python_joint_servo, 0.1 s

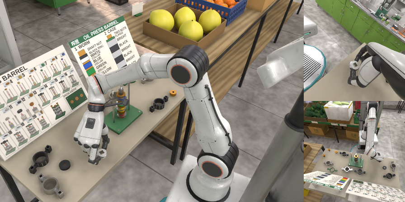R joints 6 21 107 11 86 -143, 495 76 29, -14 -2 -99, -13 99 0, 20, tips 24 38 155, 25 96 156, 9 62 90, -14 60 80, -31 60 73. Torso joints 406. Base. Camera 73 635 959, 27 -69 -67, -91 -41 6
arm.servo_j([0.098, 0.371, 1.876, 0.198, 1.497, -2.501])
arm.gripper.move(0.020)
arm.move_thumb(0.024, 0.038, 0.155)
arm.move_index(0.025, 0.096, 0.156)
arm.move_middle(0.009, 0.062, 0.090)
arm.move_ring(-0.014, 0.060, 0.080)
arm.move_little(-0.031, 0.060, 0.073)
torso.move(0.406)
base.move(0.000, 0.000, 0.000)

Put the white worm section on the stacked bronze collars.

arm.servo_j([0.122, 0.288, 1.895, 0.217, 1.508, -2.404])
arm.gripper.move(0.005)
arm.move_thumb(0.026, 0.053, 0.149)
arm.move_index(0.027, 0.080, 0.150)
arm.move_middle(0.009, 0.063, 0.089)
arm.move_ring(-0.014, 0.061, 0.079)
